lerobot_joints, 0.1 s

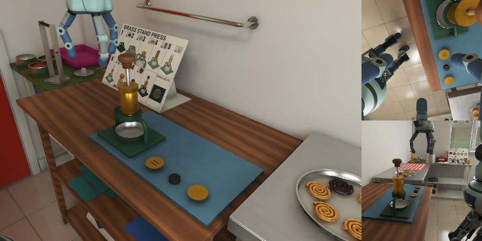R joints -9 -2 109 -1 65 69, 377 57 1130, 0 1 -100, 50 -87 0, 90, tips 0 -53 146, 46 26 146, -46 27 146. Torso joints 278. Base. Camera -71 -401 1312, 77 40 -50, 48 -88 4
{"j1.pos": -8.7, "j2.pos": -1.8, "j3.pos": 108.9, "j4.pos": -0.9, "j5.pos": 65.0, "j6.pos": 69.3, "grip.pos": 63, "thumb_x.pos": 0.0, "thumb_y.pos": -52.6, "thumb_z.pos": 146.3, "index_x.pos": 45.9, "index_y.pos": 26.4, "index_z.pos": 146.2, "middle_x.pos": -45.9, "middle_y.pos": 26.7, "middle_z.pos": 146.5, "t1.pos": 277.6, "forward.pos": 0.0, "left.pos": 0.0, "turn_left.pos": 0.0}

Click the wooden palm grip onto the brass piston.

{"j1.pos": -8.6, "j2.pos": -2.0, "j3.pos": 109.1, "j4.pos": -0.9, "j5.pos": 65.4, "j6.pos": 69.2, "grip.pos": 64, "thumb_x.pos": 0.0, "thumb_y.pos": -53.4, "thumb_z.pos": 146.0, "index_x.pos": 46.2, "index_y.pos": 26.5, "index_z.pos": 146.2, "middle_x.pos": -46.3, "middle_y.pos": 26.8, "middle_z.pos": 146.5, "t1.pos": 277.6, "forward.pos": 0.0, "left.pos": 0.2, "turn_left.pos": 0.0}
